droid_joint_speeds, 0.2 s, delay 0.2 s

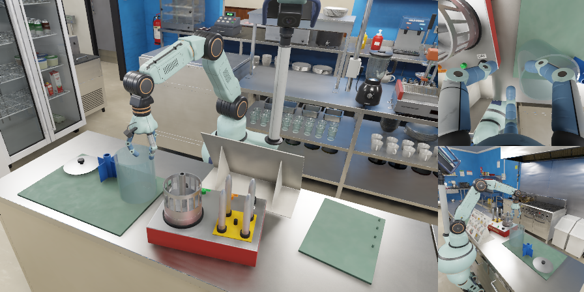R joints 13 23 81 3 72 101, 529 -114 268, 2 3 -100, -42 -90 -3, 50, tips 0 -33 147, 29 16 146, -29 16 146. Torso joints 318. Base. Camera 1289 492 852, -79 -34 -50, -41 91 3

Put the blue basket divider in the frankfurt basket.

[0.43, 0.09, -0.04, 0.03, -0.03, -0.26, 0.65, 0.000, 0.000, 0.000, 0.000, 0.000, 0.000, 0.000, 0.000, 0.000, 0.000, 0.000, 0.000, 0.00]
